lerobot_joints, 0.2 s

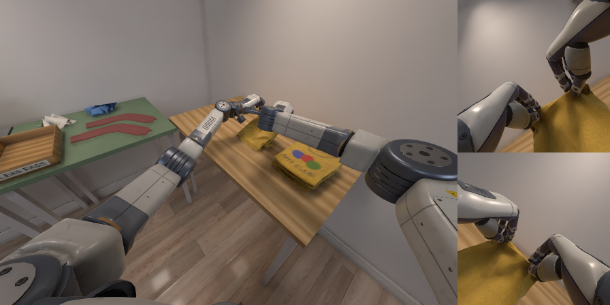R joints 92 4 -96 63 21 -72 90, 790 -3 125, 57 -14 -81, 78 -21 59, 1, tips 15 39 125, 20 55 127, 4 55 126, -12 46 121, -28 49 109. L joints 69 9 -28 36 102 -37 -68, 852 71 126, 55 -55 -63, -47 42 -78, 0, tips 16 -39 125, 23 -53 126, 4 -53 126, -13 -47 122, -27 -49 109. Torso joints 532. Base. Head 17 40. Camera 131 25 453, 73 23 -65, 30 -96 0
{"right_j1.pos": 92.4, "right_j2.pos": 4.4, "right_j3.pos": -96.3, "right_j4.pos": 63.3, "right_j5.pos": 21.4, "right_j6.pos": -72.4, "right_j7.pos": 89.8, "right_grip.pos": 1, "right_thumb_x.pos": 15.3, "right_thumb_y.pos": 38.9, "right_thumb_z.pos": 125.1, "right_index_x.pos": 19.5, "right_index_y.pos": 55.2, "right_index_z.pos": 126.9, "right_middle_x.pos": 4.2, "right_middle_y.pos": 54.8, "right_middle_z.pos": 126.1, "right_ring_x.pos": -12.5, "right_ring_y.pos": 46.0, "right_ring_z.pos": 120.5, "right_little_x.pos": -27.7, "right_little_y.pos": 49.0, "right_little_z.pos": 109.1, "left_j1.pos": 68.8, "left_j2.pos": 9.3, "left_j3.pos": -28.3, "left_j4.pos": 36.2, "left_j5.pos": 102.4, "left_j6.pos": -37.1, "left_j7.pos": -68.2, "left_grip.pos": 0, "left_thumb_x.pos": 15.7, "left_thumb_y.pos": -39.4, "left_thumb_z.pos": 124.9, "left_index_x.pos": 23.2, "left_index_y.pos": -52.8, "left_index_z.pos": 126.3, "left_middle_x.pos": 3.8, "left_middle_y.pos": -52.6, "left_middle_z.pos": 126.0, "left_ring_x.pos": -12.7, "left_ring_y.pos": -47.2, "left_ring_z.pos": 121.7, "left_little_x.pos": -27.2, "left_little_y.pos": -49.2, "left_little_z.pos": 109.2, "t1.pos": 532.1, "forward.pos": 0.0, "left.pos": 0.0, "turn_left.pos": 0.0, "pan.pos": 17.2, "tilt.pos": 40.2}

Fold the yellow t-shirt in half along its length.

{"right_j1.pos": 92.1, "right_j2.pos": 4.8, "right_j3.pos": -96.3, "right_j4.pos": 61.7, "right_j5.pos": 20.7, "right_j6.pos": -70.2, "right_j7.pos": 89.2, "right_grip.pos": 0, "right_thumb_x.pos": 17.5, "right_thumb_y.pos": 62.7, "right_thumb_z.pos": 115.4, "right_index_x.pos": 19.5, "right_index_y.pos": 38.4, "right_index_z.pos": 120.5, "right_middle_x.pos": 4.8, "right_middle_y.pos": 47.4, "right_middle_z.pos": 122.3, "right_ring_x.pos": -11.9, "right_ring_y.pos": 45.5, "right_ring_z.pos": 120.3, "right_little_x.pos": -27.6, "right_little_y.pos": 49.7, "right_little_z.pos": 109.0, "left_j1.pos": 69.4, "left_j2.pos": 6.6, "left_j3.pos": -25.8, "left_j4.pos": 32.7, "left_j5.pos": 103.8, "left_j6.pos": -35.1, "left_j7.pos": -73.4, "left_grip.pos": 0, "left_thumb_x.pos": 17.2, "left_thumb_y.pos": -62.5, "left_thumb_z.pos": 115.3, "left_index_x.pos": 19.5, "left_index_y.pos": -38.6, "left_index_z.pos": 120.9, "left_middle_x.pos": 4.8, "left_middle_y.pos": -45.6, "left_middle_z.pos": 122.5, "left_ring_x.pos": -12.5, "left_ring_y.pos": -47.9, "left_ring_z.pos": 121.1, "left_little_x.pos": -27.5, "left_little_y.pos": -49.4, "left_little_z.pos": 109.2, "t1.pos": 532.4, "forward.pos": 0.0, "left.pos": 0.0, "turn_left.pos": 0.0, "pan.pos": 17.1, "tilt.pos": 40.1}
